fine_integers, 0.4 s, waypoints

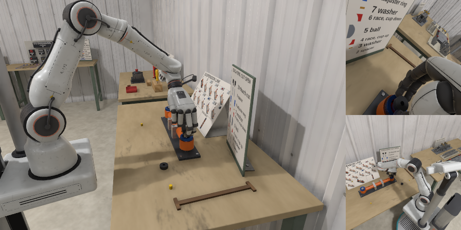R 592 4 117, 0 -1 -100, -7 -100 1, 26, tips 18 43 176, 34 89 177, 8 91 178, -14 58 83, -30 58 76. Base. Camera 201 -772 549, 36 85 -38, 92 -40 -3
59246,435,11663,31335,-1132,-25,2577,1765,4284,17578,3429,8879,17736,833,9103,17778,-1376,5818,8326,-3039,5836,7565,0,0,0

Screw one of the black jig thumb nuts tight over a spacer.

59121,439,11705,31203,-3442,-140,1048,2649,6989,16676,3129,7679,17336,833,7703,17178,-1415,6053,7966,-3039,5936,7265,-5,19,5
